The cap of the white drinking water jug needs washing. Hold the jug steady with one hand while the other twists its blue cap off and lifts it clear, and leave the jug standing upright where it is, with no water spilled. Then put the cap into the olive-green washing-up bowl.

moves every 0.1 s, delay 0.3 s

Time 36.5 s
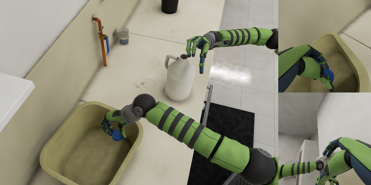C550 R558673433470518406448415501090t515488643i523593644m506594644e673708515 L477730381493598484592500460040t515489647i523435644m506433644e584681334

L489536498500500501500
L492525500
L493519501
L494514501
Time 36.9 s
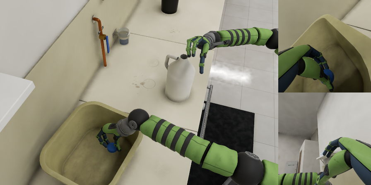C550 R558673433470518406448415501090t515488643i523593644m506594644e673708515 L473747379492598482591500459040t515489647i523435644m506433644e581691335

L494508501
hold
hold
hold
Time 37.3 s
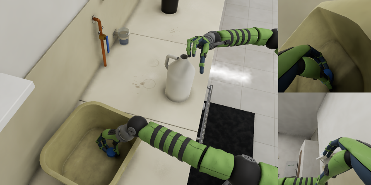C550 R558673433470518406448415501090t515488643i523593644m506594644e673708515 L472753379491598482591501459040t515489647i523435644m506433644e581693334

hold
hold
R499501502
R499501503 L497501502t500483501m500506498
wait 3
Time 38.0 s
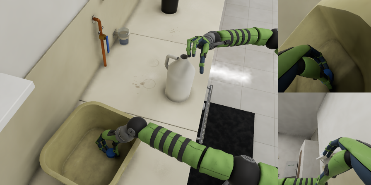C550 R558673433470518406448415501090t515488643i523593644m506594644e673708515 L472753379491598482591501459040t515489647i523435644m506433644e581693334

Lt501486501i499508497m500505498
L496500503t500494501i499504499m500502499
Lt500501500i500499500m500499500
L496499503t500501500i500499500m500499500
L497494504t500501500i500498500m500498500
L498487505t500502500i500498500m500498500
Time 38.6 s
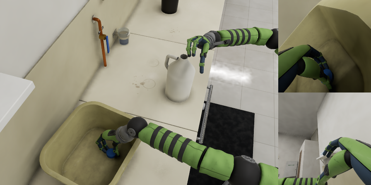C550 R558673433470518406448415501090t515488643i523593644m506594644e673708515 L472753378491598482591501459042t514491646i523435644m506432644e581692334

L500475507t500504500i500495500m500495500
L502466508t501510499i500486500m500489500e502473483
L504455509t501513498i500484500m500486500
L506449509t501509498
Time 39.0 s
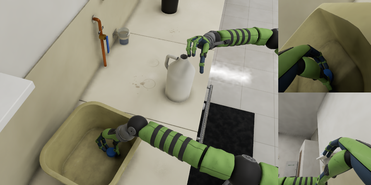C550 R558673433470518406448415501090t515488643i523593644m506594644e673708515 L473749379491598482591501459046t514492646i523432644m506430644e581690334

L509445510t500503499
L511445509t500499500
L513445508
L514447507t500499500
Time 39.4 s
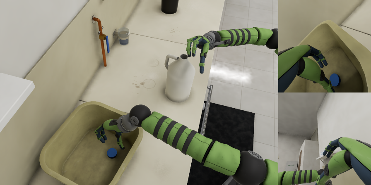C550 R558673433470518406448415501090t515488643i523593644m506594644e673708515 L476733381491598482591501459073t515504644i523416644m506416644e584682335

L513452506
L510459506
L506470505
L503480505
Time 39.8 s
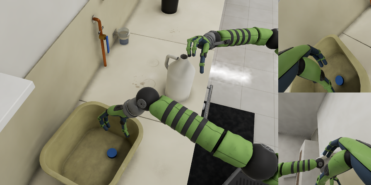C550 R558673433470518406448415501090t515488643i523593644m506594644e673708515 L482712383491598482591501459073t515503645i523416644m506415644e588671335

L499489503
hold
hold
hold
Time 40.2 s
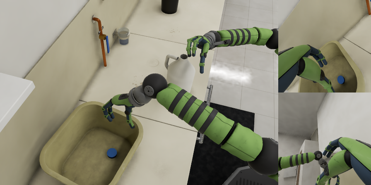C550 R558673433470518406448415501090t515488643i523593644m506594644e673708515 L486701384491598482591501459073t515503644i523416644m506415644e590667337

hold
hold
hold
hold
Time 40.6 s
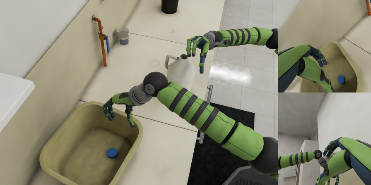C550 R558673433470518406448415501090t515488643i523593644m506594644e673708515 L486701384491598482591501459073t515503645i523416644m506415644e590667337

hold
hold
hold
hold
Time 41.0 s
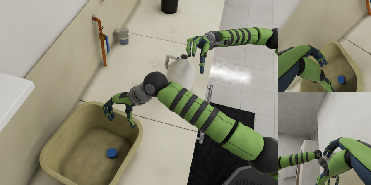C550 R558673433470518406448415501090t515488643i523593644m506594644e673708515 L486701384491598482591501459073t515503644i523416644m506415644e590667337

hold
hold
hold
hold
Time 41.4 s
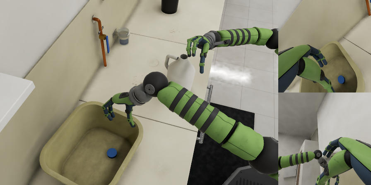C550 R558673433470518406448415501090t515488643i523593644m506594644e673708515 L486701384491598482591501459073t515503645i523416644m506415644e590667337

done
